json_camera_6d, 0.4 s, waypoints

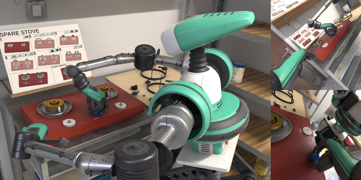R -172 94 1247, -6 90 44, 100 6 1, 31, tips 15 21 125, 24 66 126, 6 67 125, -10 40 66, -21 39 59. L -316 192 946, -11 65 75, 11 76 -64, 90, tips 15 6 125, 21 -99 126, 4 -99 125, -12 -100 122, -28 -99 104. Base. Camera 729, 5 -89 -44
{"right": {"position": [-0.172, 0.094, 1.247], "rotation": [0.011, -0.438, 0.899, 0.998, 0.056, 0.015], "gripper": 0.031, "thumb": [0.015, 0.021, 0.125], "index": [0.024, 0.066, 0.126], "middle": [0.006, 0.067, 0.125], "ring": [-0.010, 0.040, 0.066], "little": [-0.021, 0.039, 0.059]}, "left": {"position": [-0.316, 0.192, 0.946], "rotation": [0.988, -0.012, 0.156, 0.110, 0.762, -0.638], "gripper": 0.090, "thumb": [0.015, 0.006, 0.125], "index": [0.021, -0.099, 0.126], "middle": [0.004, -0.099, 0.125], "ring": [-0.012, -0.100, 0.122], "little": [-0.028, -0.099, 0.104]}, "base": [0.000, 0.000, 0.000]}

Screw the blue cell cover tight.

{"right": {"position": [-0.172, 0.094, 1.247], "rotation": [0.012, -0.438, 0.899, 0.998, 0.056, 0.015], "gripper": 0.011, "thumb": [0.016, 0.030, 0.123], "index": [0.023, 0.058, 0.124], "middle": [0.006, 0.061, 0.124], "ring": [-0.010, 0.040, 0.065], "little": [-0.021, 0.039, 0.059]}, "left": {"position": [-0.315, 0.192, 0.946], "rotation": [0.988, -0.012, 0.156, 0.110, 0.762, -0.638], "gripper": 0.090, "thumb": [0.015, 0.006, 0.125], "index": [0.021, -0.100, 0.126], "middle": [0.004, -0.099, 0.125], "ring": [-0.012, -0.100, 0.122], "little": [-0.028, -0.100, 0.105]}, "base": [0.000, 0.000, 0.000]}
